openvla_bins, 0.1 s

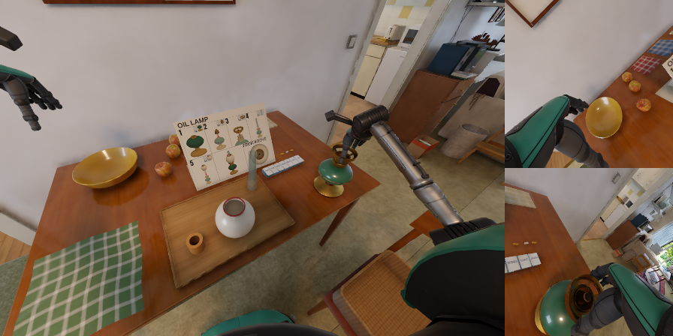R 350 -59 677, -1 72 70, 49 -60 63, 88, tips 14 -6 125, 21 99 126, 4 97 126, -13 93 121, -28 104 102. L -535 -139 458, -1 72 70, 34 66 -67, 96, tips 15 12 123, 21 -106 124, 4 -106 125, -13 -107 122, -28 -104 102. Base. Head -15 41. Camera 627, 1 -72 -70

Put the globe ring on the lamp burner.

128 130 130 128 128 128 194 128 128 128 128 128 128 128 128 128 128 128 128 128 128 128 128 128 128 128 128 128 255 128 128 128 128 128 128 128 128 128 128 128 128 128 128 128 128 128 128 128 128
